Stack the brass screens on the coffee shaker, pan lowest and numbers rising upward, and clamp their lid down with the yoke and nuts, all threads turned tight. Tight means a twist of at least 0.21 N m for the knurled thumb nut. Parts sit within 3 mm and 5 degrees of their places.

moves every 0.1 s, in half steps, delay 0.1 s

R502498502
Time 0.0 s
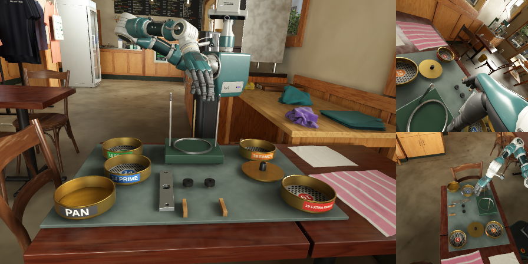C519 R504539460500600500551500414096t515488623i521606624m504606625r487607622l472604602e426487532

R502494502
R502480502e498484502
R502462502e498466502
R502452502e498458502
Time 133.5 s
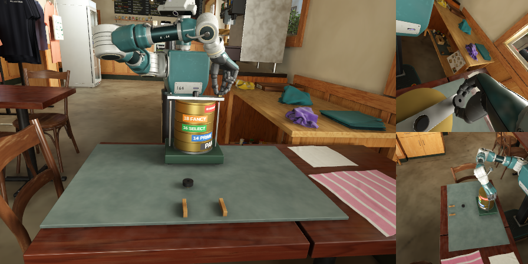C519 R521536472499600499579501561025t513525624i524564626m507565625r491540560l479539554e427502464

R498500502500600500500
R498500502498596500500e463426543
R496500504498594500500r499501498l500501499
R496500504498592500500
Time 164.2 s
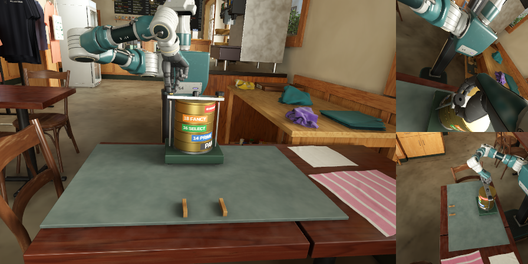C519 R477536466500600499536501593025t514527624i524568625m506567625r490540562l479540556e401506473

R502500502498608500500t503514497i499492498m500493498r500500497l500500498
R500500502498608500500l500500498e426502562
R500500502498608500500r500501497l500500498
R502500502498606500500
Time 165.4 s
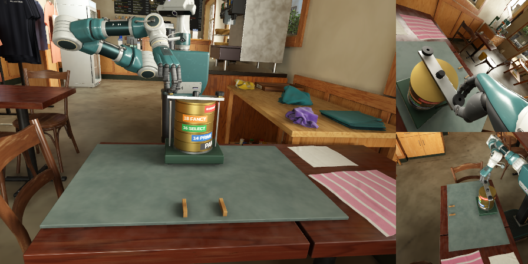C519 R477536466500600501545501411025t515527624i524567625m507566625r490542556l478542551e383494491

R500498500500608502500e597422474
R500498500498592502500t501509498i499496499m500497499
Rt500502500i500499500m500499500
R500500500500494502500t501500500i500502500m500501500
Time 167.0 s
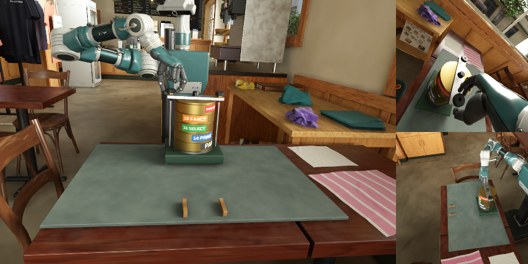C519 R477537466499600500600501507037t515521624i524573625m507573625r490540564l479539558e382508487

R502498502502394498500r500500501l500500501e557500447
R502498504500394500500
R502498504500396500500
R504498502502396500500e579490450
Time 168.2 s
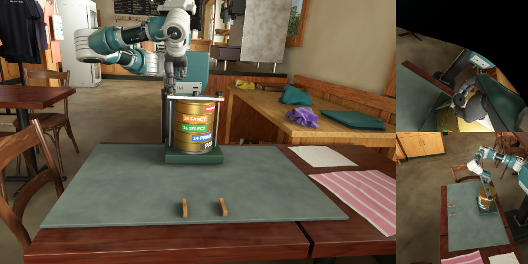C519 R477536466500600500492500600028t515526625i524568625m506569625r490540566l478539560e410506468

R502500502498506500500t501508498i499497499m500496498r500500498l501500498
R502500504498542500500t501509497i499496498m500494498r500500497
R502500504500584500500l501501497e437500530
R500500502500604500500t501509498i499494499m499494499r500500497l501500497
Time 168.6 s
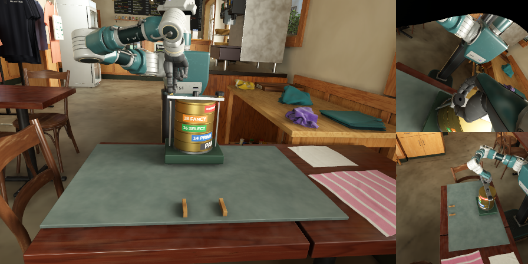C519 R478537466500600499513501599026t515527624i524568625m507568625r490540564l479539558e408506469

R500500502498606500500t501510498r500500497
R502500502498608500500t502511497i499493499m500494498l500500498e419504556
R502500502500608498500t502513497m500493498r500500497l500500498
R502500502500608498500t502514496i499493498l500500498
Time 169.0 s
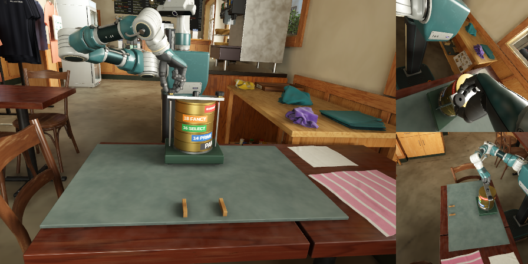C519 R477536466499600500586501551025t515527624i524567625m506567625r490540560l479539555e387506482

R502500502498606500500r500501497l500501498e440498558
R502500502498604500500l500501498
R502500502500604500500t501514497
R502500500500602500500r499501498l500501499
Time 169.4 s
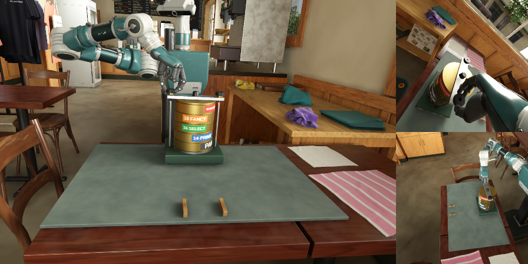C519 R477536466499600500597501476025t515527624i524567625m506566625r491541557l479540552e378505492

R502500500498598502500e500470512
R502500502498600502500
R502500500500602500500
R500500500500604500500m500495498r500502499l500501499
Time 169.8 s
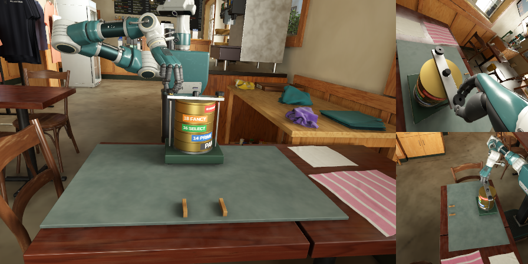C519 R478536466499600501563501423025t514527624i524566625m506566625r490542556l478541552e379499493

R500500500498606502500e573424470
R500500500498608504500
R500498500498608502500t502514496e599422475
R500498500498580502500t501507498i499498499m500498499
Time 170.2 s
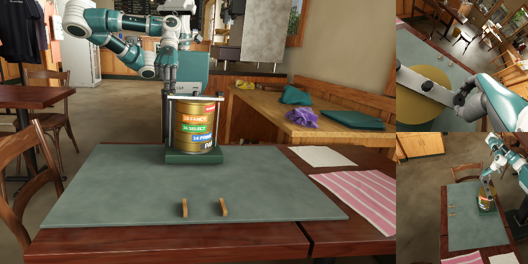C519 R478537466501600501491501400025t514527624i524566625m506566625r490543555l478542551e394485487

R500500500500532502500t501500500i500501500m500501500
R498500500502478502500t501500500i500502500
R498500502502430500500t501499500i500503500m500502500
R500502502502402500500t500499500i500503500m500503500e405572526
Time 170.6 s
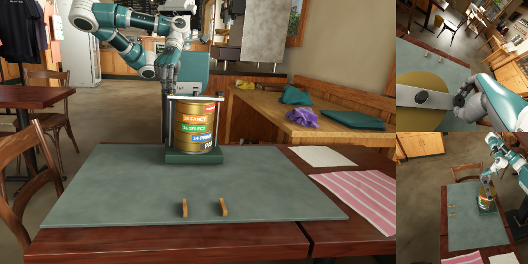C519 R478536466500600501481501402029t515523625i524567625m506567625r490543555l478542551e401479485

R500502502502394500500t499498499i500504500m500504500
R504500504502394500500t500497499m500504500r500498503l501498502
R504500504500396498500t500497500i500503501r500496505l500499503e435570534
R504498502500398498500t500499500m500502500r500498505l501498506
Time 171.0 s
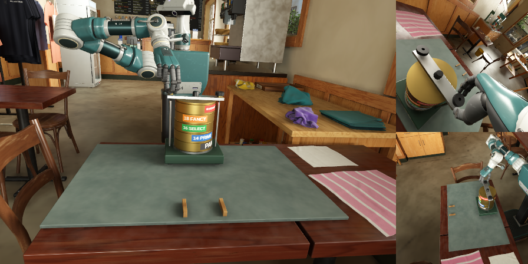C519 R477537466499600501554502416035t514521624i524571625m506571625r490542557l478541552e384495490

R502498502500400498500l500499503
R502500502502400498500r500501504l501498503
R502498502502396498500r500501504l501499503e505538480
R504498502502394498500
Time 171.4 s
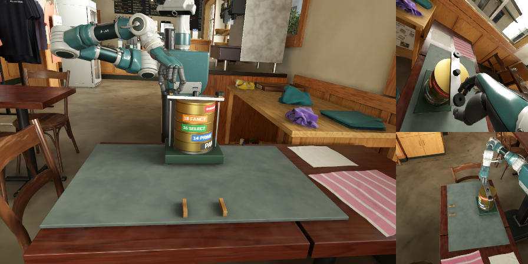C519 R477537466498600500599502484037t514520624i524573626m506572625r490541563l479539557e379506491

R504498502502394498500r500500502
R502498502502394498500l500500501
R502498502502396498500r500499501l500500501e557502447
R502498502502396498500
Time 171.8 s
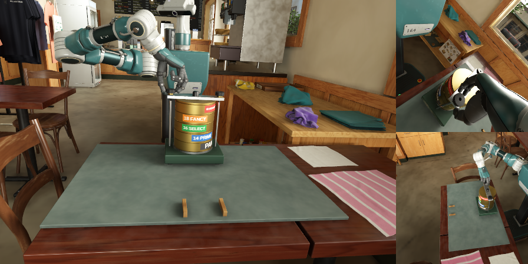C519 R477537466499600499587501550037t514520624i524573626m506572625r490541565l479539559e386508483

R502498504502394500500r500499501e573498448
R502500504500394502500e579486454
R502498504500396502500
R502498504502410502500t501504501i500495500m500496501e569494468
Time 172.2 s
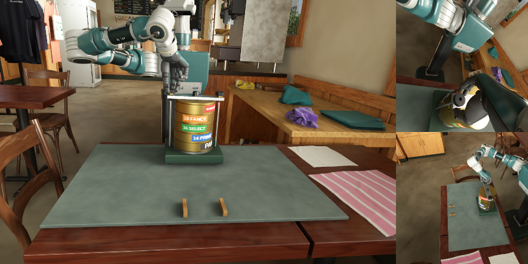C519 R477537466500600499526501596037t514520624i524573626m506572625r490540566l479539559e401507472

R502500502502446502500i500494500
R500498502500478502500t500505500i500494500m500496500
Rt500506500i500499500m500494500
Rt500506500m500494500
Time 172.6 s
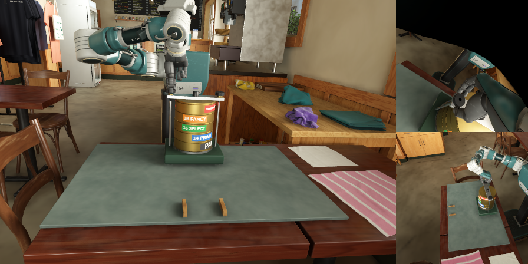C519 R477537466500600500491500600029t515525625i524568626m506568625r490540566l479539559e410506468

Rt500501500i500498500m500499500
Rt500505498i499494499m500498498r500500499
R502500502498516500500t501511497i499492498m500495497r500500497l500501498
R502500502498558500500t501513496m500493497l501500497
R502500502498592500500t501510497m500494498r500500497e429500534
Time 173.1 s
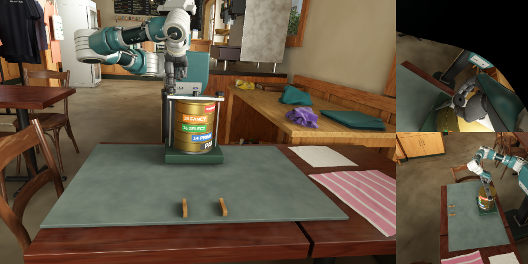C519 R477537466500600499496501600026t515527624i524567626m506567625r490540565l479539559e410506468

R502500502500604500500t501511497r500500497l501501497
R502500502500608498500t501512497i499492498m500493498r500500497l501500497
R502500502498608498500t502514497r500500497e416502560
R502500502498606500500t501510498i499494499m500495499r500500497l500500498
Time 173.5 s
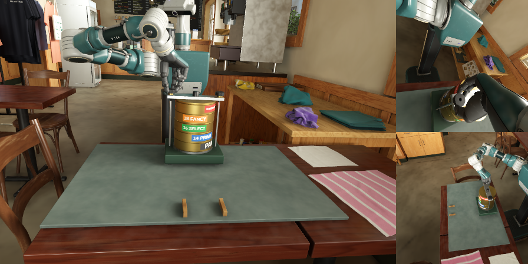C519 R477537466499600500564501577025t515527624i524567625m506567625r490540561l479540555e394507477

R502500500500606500500m500495498l500500498
R502500500500606500500t501509498r500501498
R500502502498606500500m500496499r500501498l500501498e457492551
R500502502498604500500t500512497m499495498l500501499
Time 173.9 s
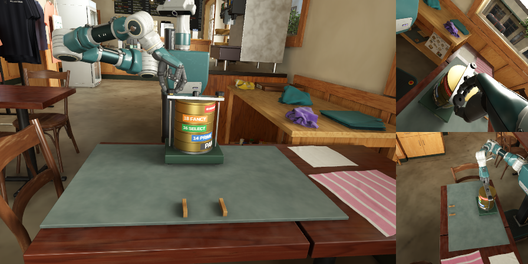C519 R477537466499600500600501499025t516527624i525567626m507566625r491540558l479539553e379506491

R502500502500600500500t500513496i498493498r499501499
R502500500500598500500t501514496m499494498r499501499l500501499
R500500500498600502500e520456495
R500500500498602502500r500502499
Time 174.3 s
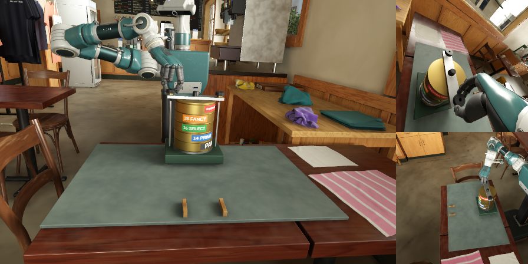C519 R478537466500600501579501439025t515527624i524566625m506566625r490541557l479541551e378502493

R500500500498606502500l500501500
R500500500500608502500e579422468
R500500500500608502500
R500498500498604502500t500512498i499494499m500497499
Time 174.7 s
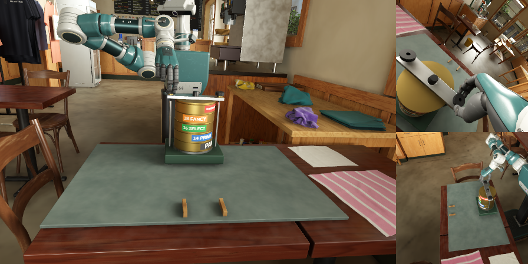C519 R478537466500600501505501400025t516526624i524566625m506565625r490543556l478542551e396484486

R500498500498566502500t500505499i500498500m500499500
R500500502500516502500t500501500i500501500m500501500e514488498
R498500502502460500500t502500500i500503500m500502500
R500502502502418500500t501500500i500503500m500503500
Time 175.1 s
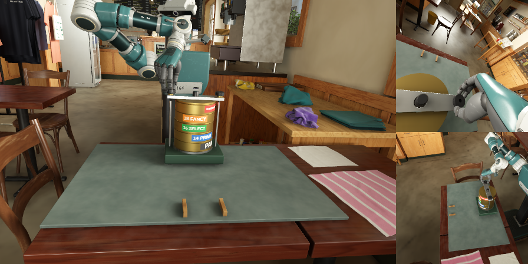C519 R478537466500600500468500405027t515524625i524565626m506565625r490543556l478542551e403479484

R500502502502398500500t500499499i500504500m500503500e405572530
R502500504502392500500t499497499i500505500m500504500
R504500504502394498500
R504500502502396498500t499498500m500503500r500499502l500499502
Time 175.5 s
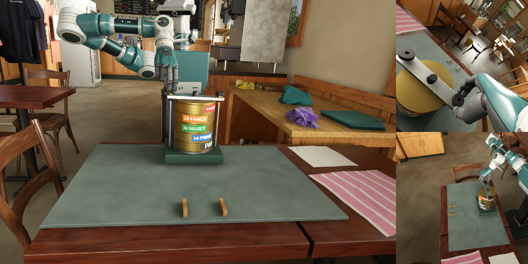C519 R477537466499600501543501410034t516522624i524571625m506570625r490543556l478542551e382496491

R504498502500398498500r500500504l500499503e459554523
R504498502500400496500m501502500r500499503l501498505
R504498502502400496500r500498506l500499503e492544492
R502498502502398496500r500498505l501498503
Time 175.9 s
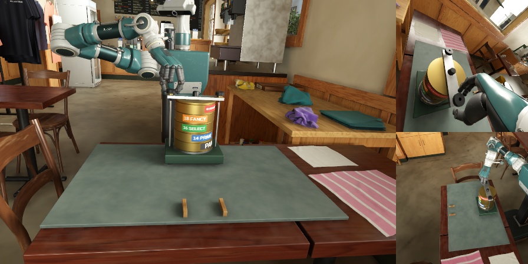C519 R477537466498600500593502462037t515520624i524572625m506572625r490542560l478540555e378506492

R502498502502396498500r500500504l501498503
R504496502500394498500r500500502l501499503
R504498502502394498500r500500502e551502449
R502498502502394498500
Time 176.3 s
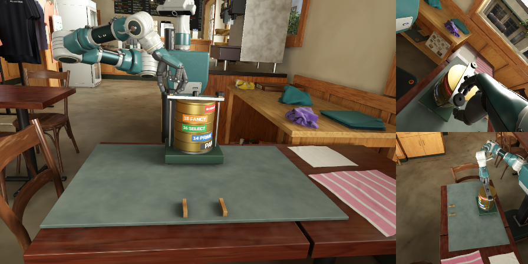C519 R477537466498600499596502528038t515520624i524572625m507573625r490541564l479538558e383508485

R502498504500394500500l500500501
R502500504500396500500e577496448
R502500502502396500500e579484456
R502498502500396502500i500499500
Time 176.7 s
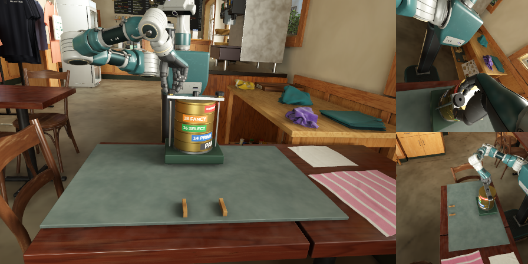C519 R477537466500600499539501592038t515520624i524572625m507573625r490540566l479539559e402507472

R502498502500420502500t500505500i500495500m500496500
R502498502500458502500
R500498504500486502500i500495500m500496500
R500500504t500504500i500500499m500496500
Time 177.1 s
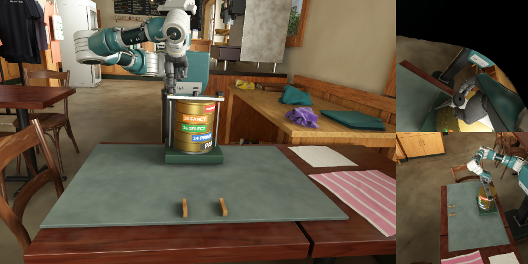C519 R478537466501600500493501600031t515524624i524570626m507570625r490540566l479539559e410507468

Rm500496500
R502500502500500500500t500499500i500501500m500496500
Rt500503499i499497500m500499499
Rt501509498i499494499m500497498r500500498l500501498
R502500502498528500500t501512497i499493499m499496498r500500497l501500497e480496509
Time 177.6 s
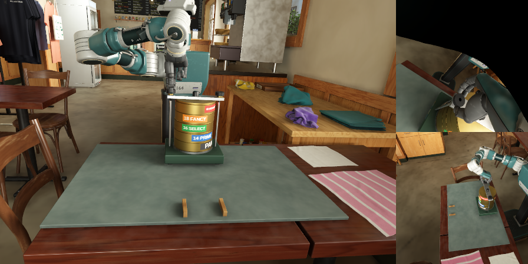C519 R477537466500600500491500600029t515525624i524569625m507567625r490540566l479539559e411507468

R502500502498570500500l501501497
R500500502500598500500i499493499m499495499r500500497l501501497e425500538
R500500502500606500500r500500497
R502500502498608500500t502512497m500494498l500500498
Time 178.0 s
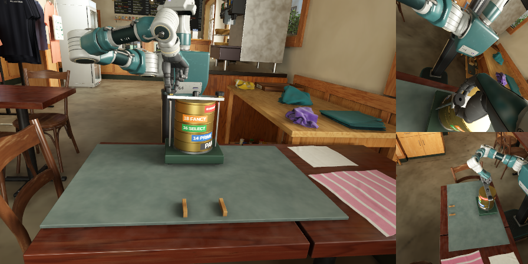C519 R477537466499600499534501594026t515527624i524568625m506567625r490540563l479540556e401506472

R502500502498608500500i499493498r500500497l500500498e418502560
R502500502498606500500l500500498
R502500502498606500500t501512497r500501497l500501498
R500500502498606498500
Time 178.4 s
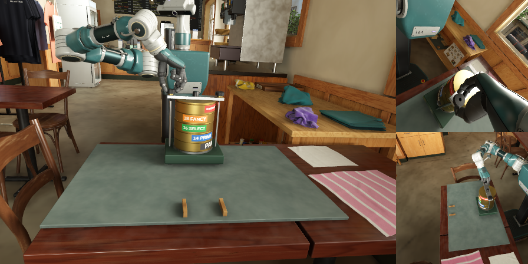C519 R477537466498600500591502541025t515527624i524567625m506567624r490540559l479540553e385507484

R500500502498604500500e461492547
R502500502500602500500m500495499r499501498l500501499
R502500502500600500500
R502500502500598500500
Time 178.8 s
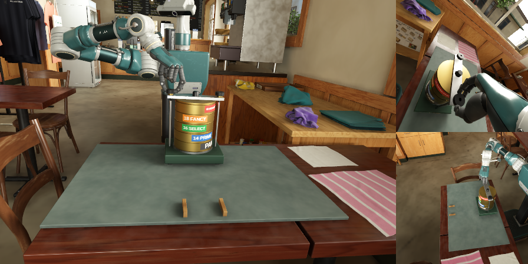C519 R477537466499600500594501466025t515527624i524567625m506566624r490541557l479541552e378505493

R502500500498600502500e526452489
R502500500498604502500
R500500502498606502500e565426472
R500500500500608502500
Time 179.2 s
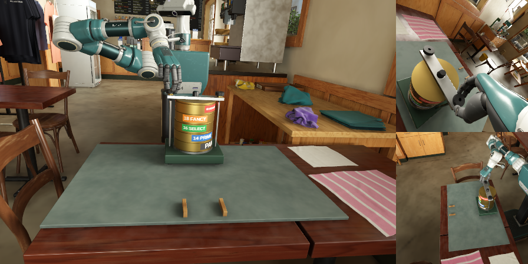C519 R478537466500600501546501411025t515526624i524567625m506566625r490542556l478542551e383495491

R500500500500608502500e597422470
R500498500498594502500t501509498i499496499m500497499r500501500
R500498502498552502500t500503500i500499500m500499500r500501500
R500500502500500502500t501500500i500502500m500501500r500499500
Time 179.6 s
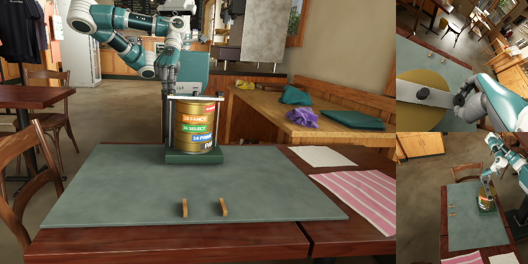C519 R478537466501600500469500405026t514525624i523566625m506566625r490542556l478542551e403479484

R500502502502446500500t501500500i500503500m500502500r500499500
R500502502504410500500t501500499i500503500m500503500
R500502502502396500500t500499499i500503500m500504500e403576534
R502500504502394500500t500498499i500503500
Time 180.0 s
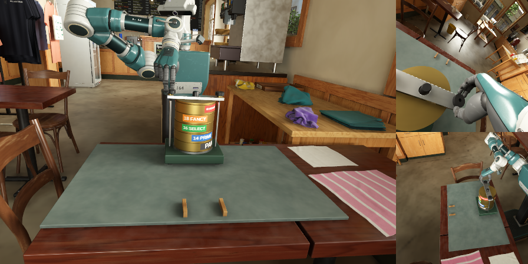C519 R477537466500600501511501401031t516523624i524569625m506568625r490541556l478542551e389490488

R504498504500394498500t499498500m500502500
R504498502500396498500m500502500r500499502l500499502
R504500502500400498500i500501500m500502500r500499506l500499503e464550519
R504498502502402498500l501497504
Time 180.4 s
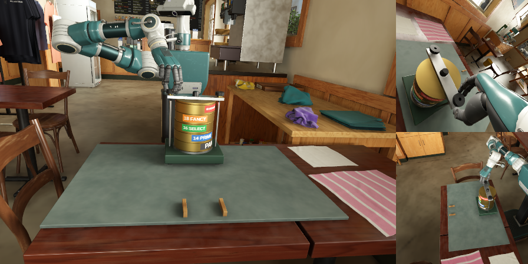C519 R477537466498600500570502429035t515521624i523571625m506571625r490541557l478541551e379501492

R504498502502398496500i500501500m500501500l501499505e498540488
R502498502502396496500r500500502l500500503
R502498500502394498500r500500502l500500503
R502498502502394498500r500500502
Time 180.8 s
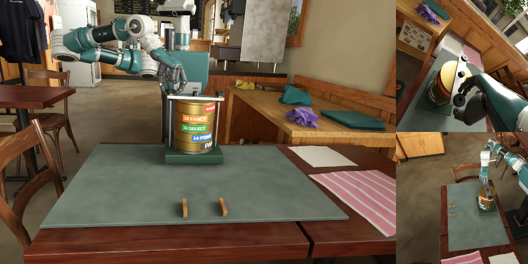C519 R477537466498600500600502495037t515521624i524572625m506572625r490540563l479539557e379508490

R504498502502394498500r500500502e555502447
R502498502500394498500r500500502l501500501
R502498504500396500500
R502500504502396502500e577494450
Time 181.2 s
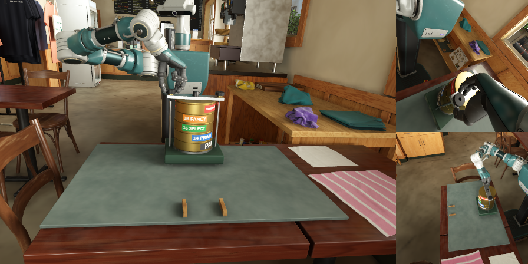C519 R477537466500600499574501568037t515521624i524572625m506572625r490540565l479539559e391508479

R502498502502394502500e579482458
R502498502500398500500t500501500i500499500m500499500
R502498504500430500500t500504500i500496500m500496500
R502498504500468502500
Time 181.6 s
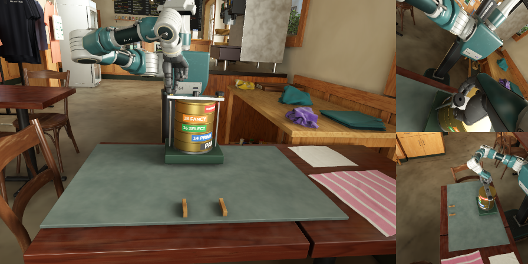C519 R478537466501600499506501600037t515521624i524572625m506572625r490540566l479539559e407507469

Ri500496500m500496500
R500500502t500503500i500496500m500496500
Rm500496500
Rt500503500i500501500m500501500
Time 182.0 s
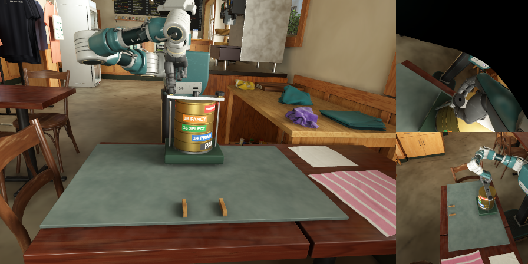C519 R477537466500600499491501600028t515525624i524568625m506568625r490540566l479539559e411507468

Rt500502500i500499500m500499500
Rt501507498i499496499m500496498r500500498l500500499
R502500502500504500500t501511497i499493498m500492497r500500497l500500497
R502500502500540500500t501512497i499493498e470498513
R500500502498580500500i499493498r500500497
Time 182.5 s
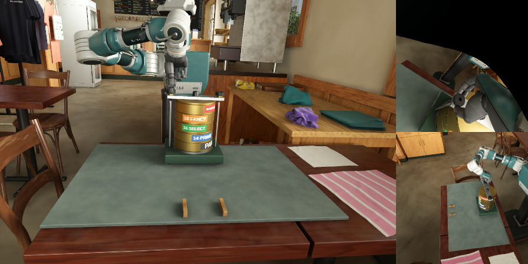C519 R478537466500600500493500600026t515527624i523568625m506568625r490540564l479539558e410507468

R500500502498602500500r500500497l501501498e421500542
R502500502500608500500l501501498
R502500502500608500500r500500497l501501498
R502500502498608500500l500500498e420502560
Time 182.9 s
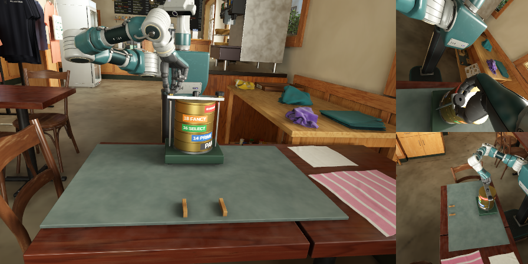C519 R477537466499600500557501582025t514527624i524567625m506567624r490540561l479540555e396507476

R502500502498608500500r500501497l500500498
R502500502498606498500
R502500502498604498500m500494499r500501498l500501498
R502500502500604500500e467486543
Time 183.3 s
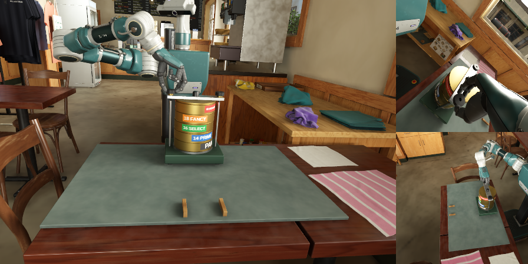C519 R477537466499600500599501517025t515527624i524567625m506567624r490541558l479540553e382507487

R502500500500602500500
R500500502500600500500t502512497i499494499r500501499l500501499
R500502502500600500500
R502502500498600502500
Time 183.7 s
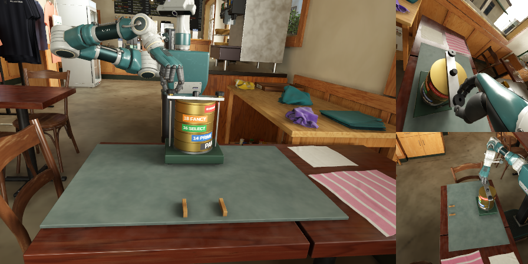C519 R477537466500600501583501445025t515527624i524567625m506566625r490541557l478541551e378503493

R502500500498604502500e553434473
R500500500500606502500
R500500500500608502500e589420468
R500500500500610502500
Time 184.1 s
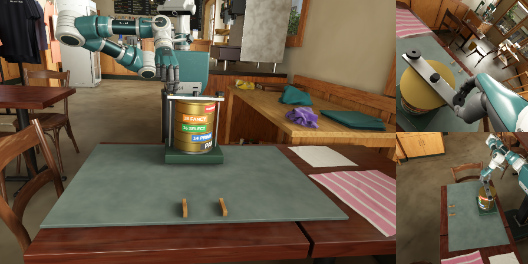C519 R478537466501600501523501403025t515526624i524566625m506566625r490542556l478542551e388491488

R500498502498584504500t501507498i500498499m500498499
R500500502t500501500i500501500m500501500
R500500502500482502500t501500500i500502500m500501500
R500502502502432500500t501499500i500503500m500502500e434542518
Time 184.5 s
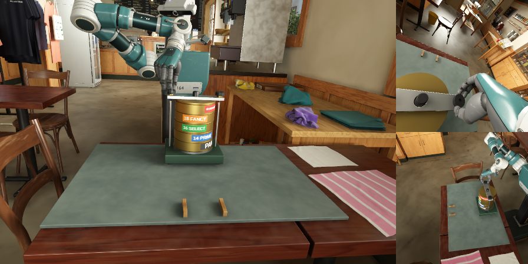C519 R478537466500600500467500406027t514524624i524566625m506566625r490542556l478542551e403480483

R500502502504404500500t501499500i500503500m500503500
R500500502502394500500t500499500i500503500m500503500
R504500502502394500500t500498500i500503500m500503500
R504500504502396498500e433568536
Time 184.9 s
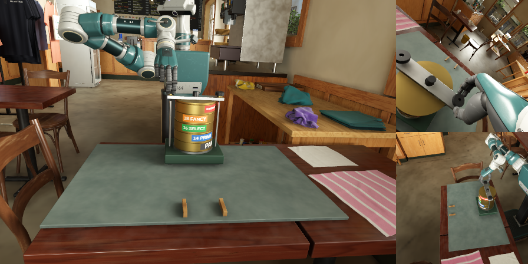C519 R477537466500600501527501404032t515523624i524569625m506569625r490542556l478542551e388492488

R504500504500396498500t500499500m500503500r500500503l500499503
R502498504500398498500i500501500r500499504
R502498502502398498500r500497505l501498506
R502498500502394498500i500501500r500499506l500499504e507538480
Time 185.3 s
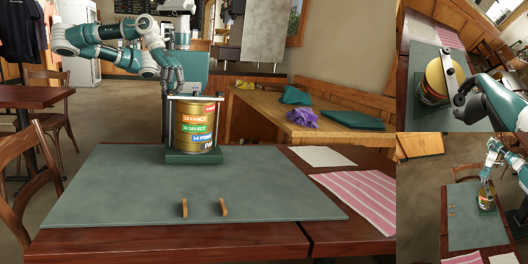C519 R477537466498600500585502448036t515521624i524571625m506572625r490542558l478541553e378503493

R502498500502394496500l500500503
R504498502502394496500r500501503l500500502
R504498502500394498500r500500502e549506449
R504498504500394500500
